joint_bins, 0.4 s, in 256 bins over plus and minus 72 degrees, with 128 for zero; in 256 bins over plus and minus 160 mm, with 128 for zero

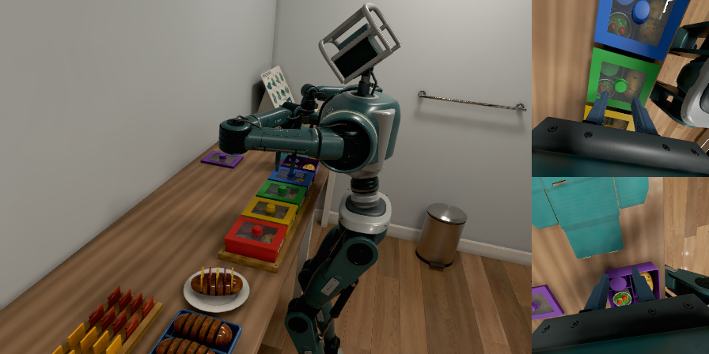R joints 101 102 -100 137 -91 92 -55, 261 -378 126, 0 1 -100, -100 -1 0, 40. L joints 91 24 -86 136 -87 92 23, 249 52 146, 1 0 -100, -100 -1 -1, 40. Torso joints 448. Base. Camera -8 1336 714, 22 -88 -42, -96 -28 8

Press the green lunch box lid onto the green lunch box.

128 128 128 128 128 128 128 92 135 128 137 126 141 132 128 93 128 128 128 128
